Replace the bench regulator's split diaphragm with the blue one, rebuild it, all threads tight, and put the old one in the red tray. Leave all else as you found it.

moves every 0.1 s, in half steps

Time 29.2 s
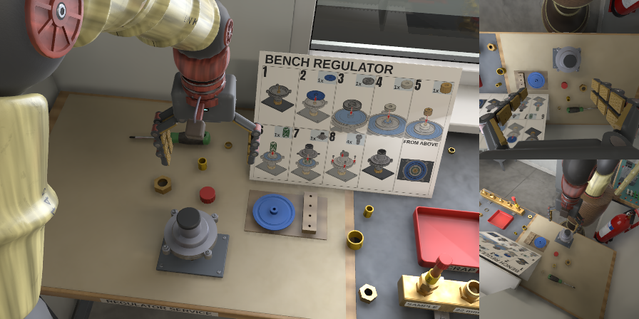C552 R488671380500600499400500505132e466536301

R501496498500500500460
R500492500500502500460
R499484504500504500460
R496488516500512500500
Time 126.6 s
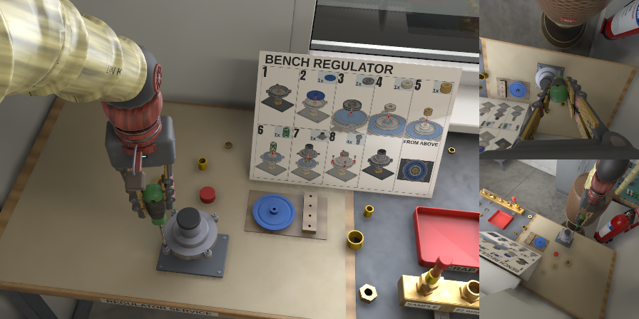C552 R466674360500600500402500478030e459533284

R502500499502370499500
R501500498502372499500
R501500498501372498500
R501500498501372498500
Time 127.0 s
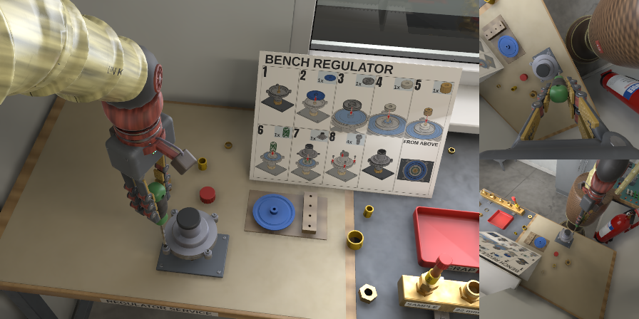C552 R466674360500600500456500410030e459533284

R501500498502370499500
R501500498502370499500
R501500498502372499500
R501500498502380499500
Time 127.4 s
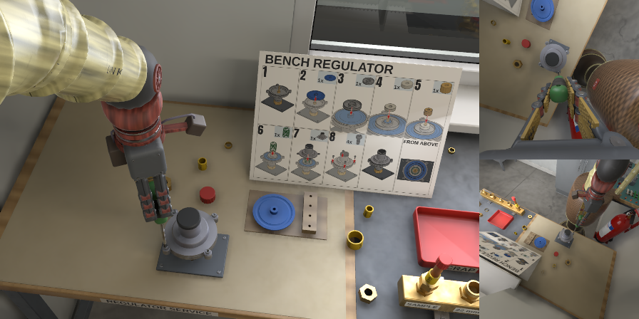C552 R466674360500600500542500409030e459533284

R501496498502420499500
R501492498502474499500
R501492498502542499500
R502492499502594499500
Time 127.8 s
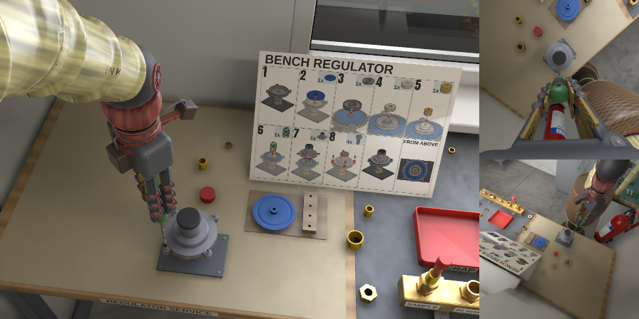C552 R466673360500600500561500421030e459533283

R501496498501620502500
R501496498501626502500
R502498499499626502500
R502498499498624501500
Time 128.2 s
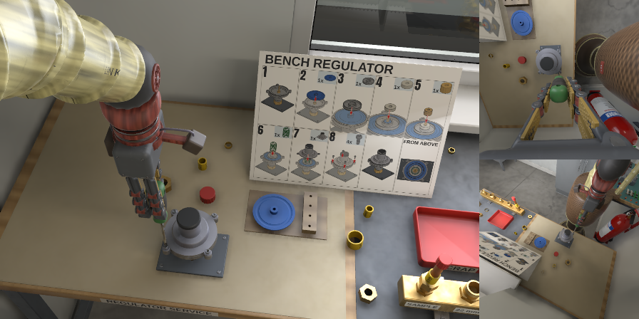C552 R466673360500600501479501402030e459533283

R502498499500624500500
R501496498500626500500
R501496498501626502500
R503496497501626502500
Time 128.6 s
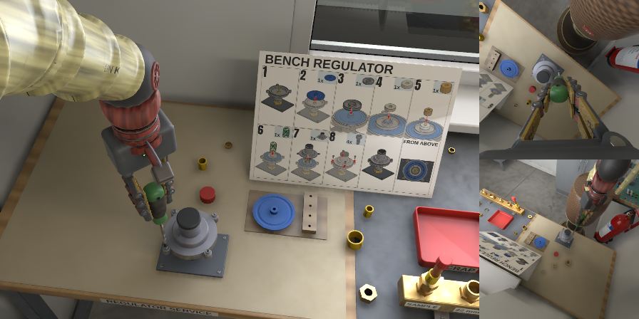C552 R466673360500600500411500455030e459533283

R504496499501626502500
R504496499501626502500
R501498498501626502500
R501498496500626500500
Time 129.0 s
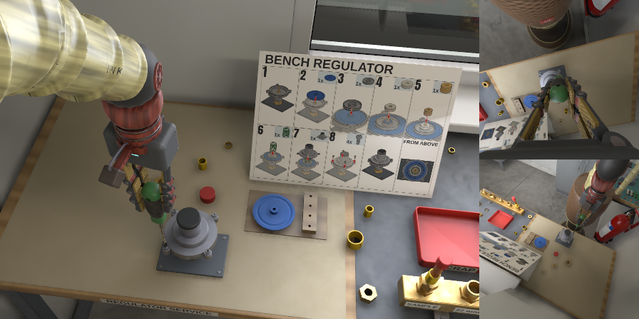C552 R466673361500600500409500541030e459533283

R501498496500626500500
R501498498501626502500
R501498498501626502500
R503500497501626502500
